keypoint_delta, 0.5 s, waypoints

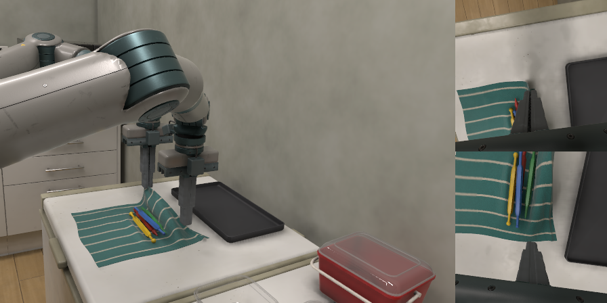R -65 413 846, 0 100 0, 85 -1 53, 0. L -195 413 1055, 0 100 0, 85 0 53, 2. Base. Camera 483, 2 28 96, 100 -8 0

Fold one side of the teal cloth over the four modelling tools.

R498498499494500496502500501 L497499498495499498503499503 B500500500
